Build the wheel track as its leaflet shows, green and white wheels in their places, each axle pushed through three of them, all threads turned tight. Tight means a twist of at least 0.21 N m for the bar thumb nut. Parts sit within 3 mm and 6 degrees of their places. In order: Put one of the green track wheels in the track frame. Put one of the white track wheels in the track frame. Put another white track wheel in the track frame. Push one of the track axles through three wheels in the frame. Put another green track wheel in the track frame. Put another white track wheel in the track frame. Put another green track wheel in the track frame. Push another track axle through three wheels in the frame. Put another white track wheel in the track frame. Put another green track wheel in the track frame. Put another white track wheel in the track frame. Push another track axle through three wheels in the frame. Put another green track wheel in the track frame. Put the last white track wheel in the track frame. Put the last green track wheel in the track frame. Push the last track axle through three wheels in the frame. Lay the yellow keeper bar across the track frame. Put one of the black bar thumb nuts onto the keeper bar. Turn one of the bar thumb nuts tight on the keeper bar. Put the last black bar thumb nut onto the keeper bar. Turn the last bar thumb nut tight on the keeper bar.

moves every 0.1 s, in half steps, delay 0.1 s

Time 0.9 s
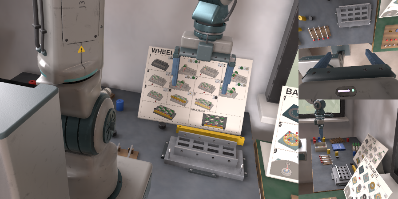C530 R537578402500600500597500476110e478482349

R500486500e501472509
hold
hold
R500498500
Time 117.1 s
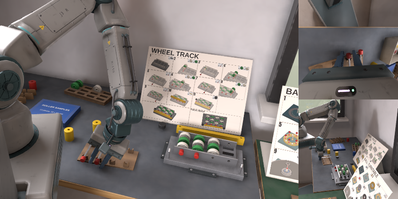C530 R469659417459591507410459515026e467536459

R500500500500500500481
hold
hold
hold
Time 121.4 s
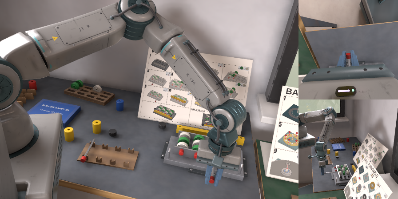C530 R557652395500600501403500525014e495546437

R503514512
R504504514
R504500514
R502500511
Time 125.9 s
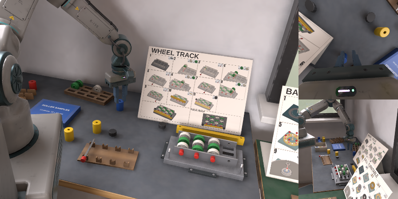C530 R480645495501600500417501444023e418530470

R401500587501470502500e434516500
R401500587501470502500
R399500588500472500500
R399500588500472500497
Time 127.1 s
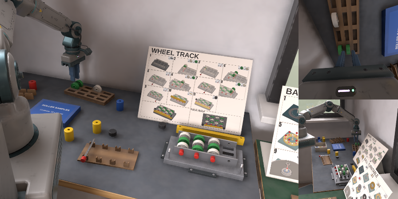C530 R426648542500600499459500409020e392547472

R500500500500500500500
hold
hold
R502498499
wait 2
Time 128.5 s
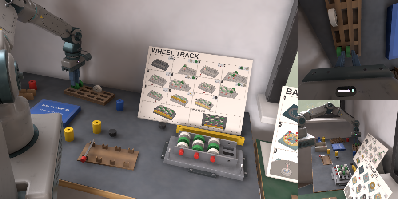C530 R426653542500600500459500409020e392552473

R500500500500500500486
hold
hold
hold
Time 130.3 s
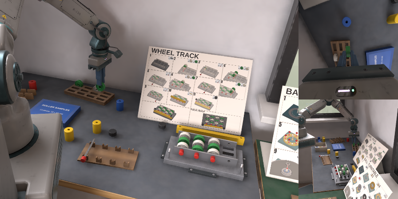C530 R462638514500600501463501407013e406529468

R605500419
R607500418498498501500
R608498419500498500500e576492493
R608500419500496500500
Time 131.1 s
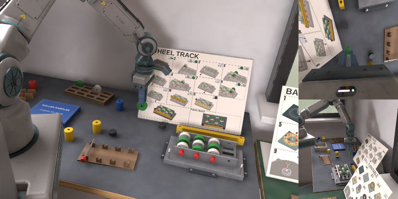C530 R507638480500600500467500406013e439523464

R608500419500496500500
R607500418500496500500e583518475
R604500417
R605500419499498498500
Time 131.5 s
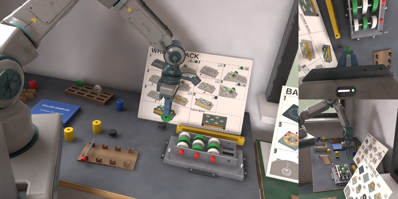C530 R530638462500600500470500405013e458526459

R608500419499496498500
R607500418
R605500419502498499500
R605498419502496499500
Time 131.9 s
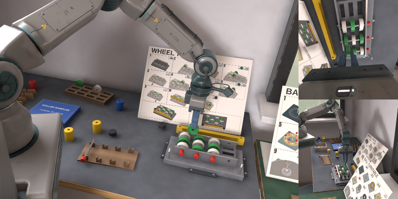C530 R553638445500600500472500404013e476532451

R605500419
R601502424500498500500e574556440
R575512442500498500500
R545522465
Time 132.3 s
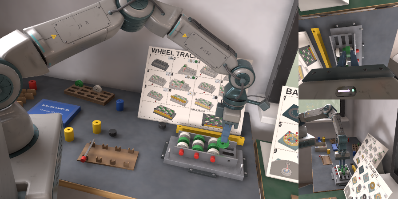C530 R574639429499600500474500403013e493541438

R519530486
R507532496
R500524500
hold
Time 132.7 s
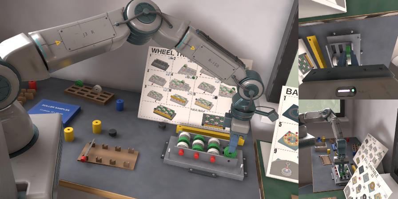C530 R578645426500600500474500403013e499548433

hold
hold
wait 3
R500504500
R500510500
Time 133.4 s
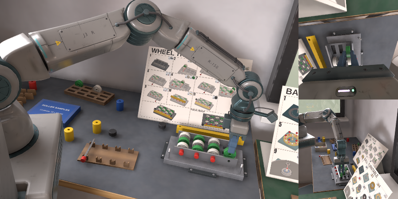C530 R578645426500600500474500403013e499549433

R500512500
R500510500
R500510500
R500510500
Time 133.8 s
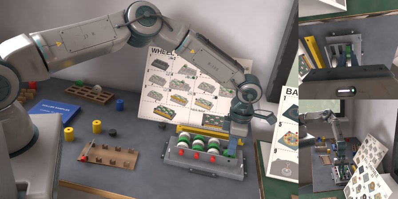C530 R578647426500600500474500403013e499550433

hold
hold
hold
hold
R500504500
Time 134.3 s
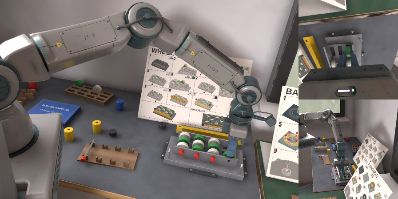C530 R578649426500600500474500403013e500551433

R500510500500498500510
R500508500500498500507
R500502500500500500500
hold
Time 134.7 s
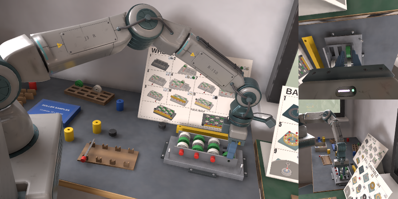C530 R578650426500600500475500403021e500552433

hold
hold
R500488500
R493476504
R464472525
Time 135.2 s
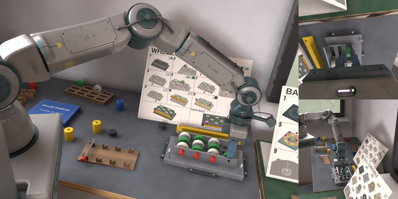C530 R578649426500600500475500403020e500551433

R430480550500502500500
R404488569500504500500
R395496574500504500500e422452567
R393500573500504500500
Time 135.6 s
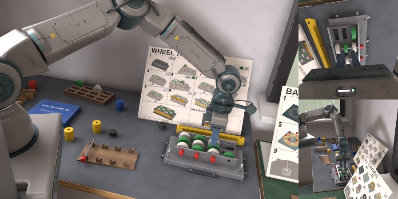C530 R563645437500600501473501404020e490541442

R394500575498504501500
R395498574498504501500
R395500574
R395500577500504500500
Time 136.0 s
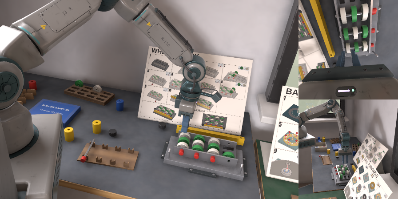C530 R540645452501600500470500404020e473533453

R397500580
R398500582500504500500e415488538
R401500583e414494536
R402500584501504502500
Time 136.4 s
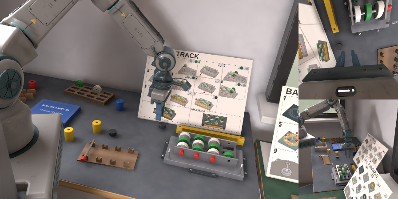C530 R518645469501600500468501405020e455528461

R404500585499504503500
R406500588498504501500
R407500590
R409500592500504500500
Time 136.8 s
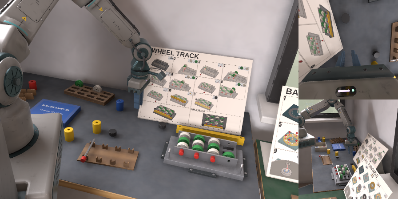C530 R498645488500600500465500406020e438527467

R410500593e426520517
R411500595501504502500e428526516
R413500596
R414500597502504499500
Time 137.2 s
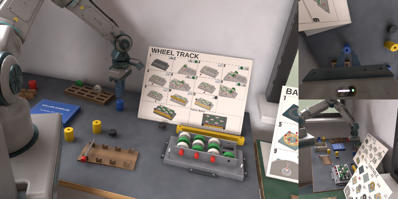C530 R479645508500600500463500407020e422532471

R414500597
R413500599500504500500
R417502594
R435510573501502502500
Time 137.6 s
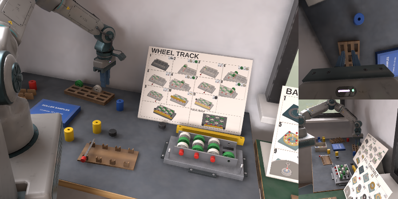C530 R461645528501600499460500408020e411539473

R456516551
R478512525
hold
hold
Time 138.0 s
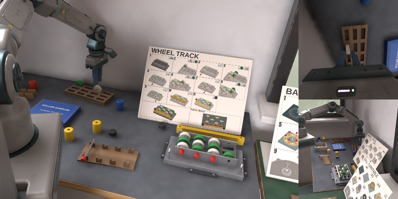C530 R453647538500600500460500409020e408546475

hold
hold
hold
hold
R499516503500502500500
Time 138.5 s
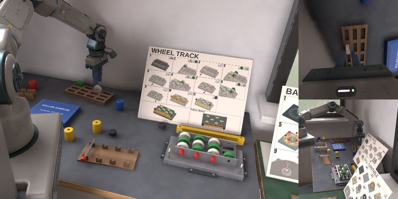C530 R453647537500600500460500408020e408546475

R499530506
R499534503
R501524502e496524505
R502512499e495516503
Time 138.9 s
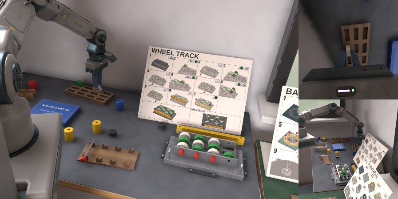C530 R452653538500600500459500409020e408549476

Re498504501
hold
R500500500499500498486
hold
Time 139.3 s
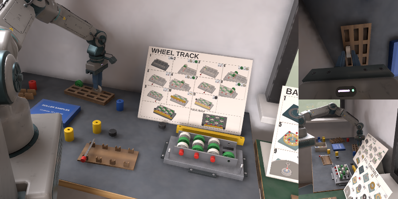C530 R453654538500600500459500409019e408551476

R500500500500500500500
hold
hold
hold
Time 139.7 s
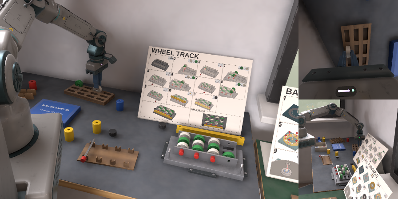C530 R453654538500600500459500409013e407551476

R500484500
R501464497
R506432491
R519416477
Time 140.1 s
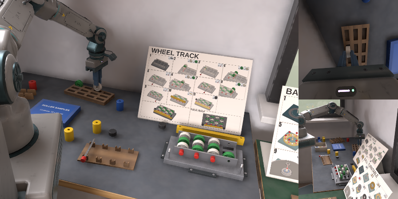C530 R453649538500600500459500409013e407549476

R546438446500498500500
R574474414498496501500
R588496399498496501500
R590500398500496500500e541460486
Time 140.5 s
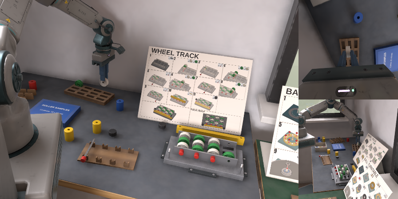C530 R464638525500600500461500408013e409535472

R588500399499496498500
R592498401499496498500
R596500403500496500500
R598500407500496500500
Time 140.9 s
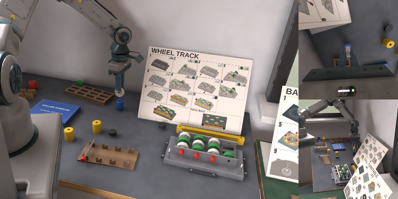C530 R483638503500600500463500407013e420527469

R600500410498496501500
R605498414499496498500e576498486
R608500417499496498500e579504484
R608500419500496500500e584508481
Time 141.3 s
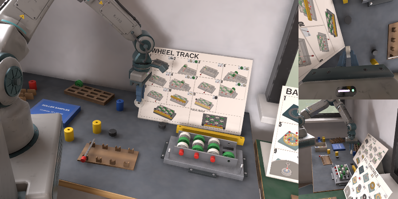C530 R505638484500600500466500406013e437524466

R610498420500496500500
R612500422500496500500
R613498423500496500500
R613500423499496498500
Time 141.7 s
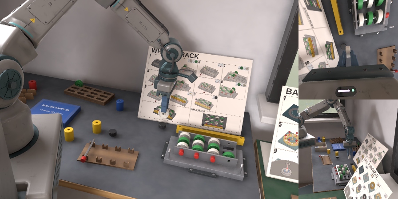C530 R528638468500600500469500405013e455527461

R611500425501496497500
R611500425502496499500
R612500422500496500500e587542454
R613500423500496500500e584550450
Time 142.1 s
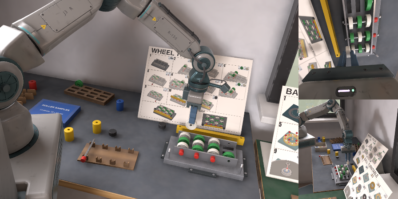C530 R552638452500600500472500404013e475532452

R611500425
R605500426501496497500
R582510442
R553520465
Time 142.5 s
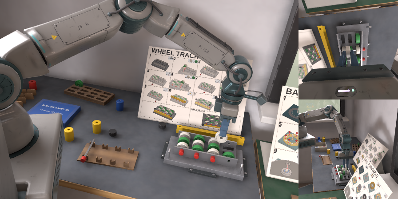C530 R575638436500600500475500403013e492543440

R524530485
R507534496
R500522500
hold
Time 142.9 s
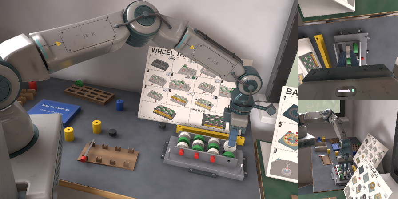C530 R580645433501600500475500403013e498550435

hold
hold
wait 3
R501506502
R502512503
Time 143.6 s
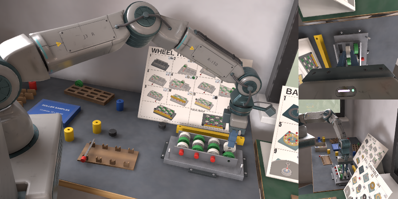C530 R580645433501600500475501403013e498551435

R502512503
R501510502
R500510500
R499510498
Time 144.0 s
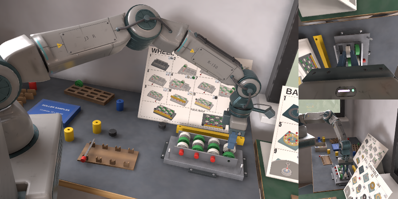C530 R580647433501600500475501403013e499553435

R499510498
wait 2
R499500498
R499492498
R500490500
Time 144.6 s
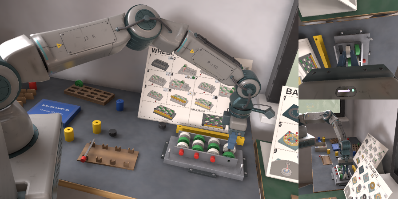C530 R580647433501600501475501403013e499553434

hold
hold
hold
hold
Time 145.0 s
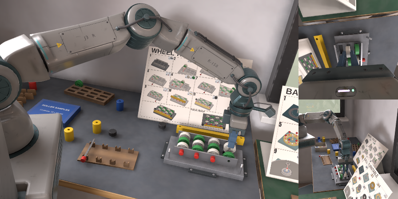C530 R580646433501600500475500403013e499552435

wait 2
R499500498
R501502497
R501506497
R499508498501500502500
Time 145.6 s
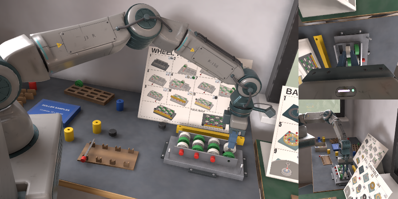C530 R580646433501600500475501403013e499552434

R500510500
R500510500
hold
hold
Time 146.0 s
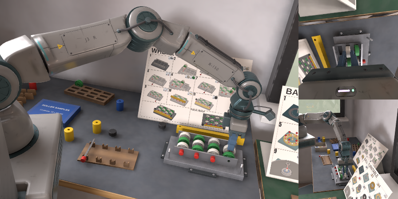C530 R580649433500600501475501403013e500554434

hold
hold
R500506500
R500512500500500500510
R500510500500500500507
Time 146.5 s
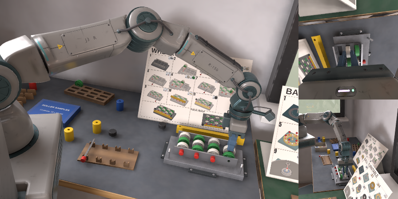C530 R580649433500600501475501403013e500554434

hold
R498500501
hold
hold
hold
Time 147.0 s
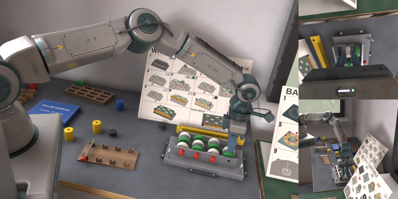C530 R580650433500600501475501403020e500555434

R500486500
R493472504
R459472525
R420480549500502500500e438446564
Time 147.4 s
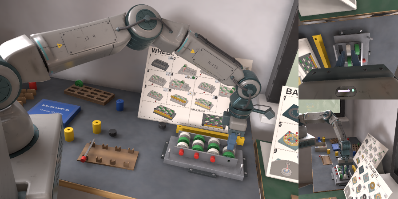C530 R579647434500600501475501403020e499553434

R394490568e421442574
R386496570498504501500
R383498570498504501500
R383498570500504500500
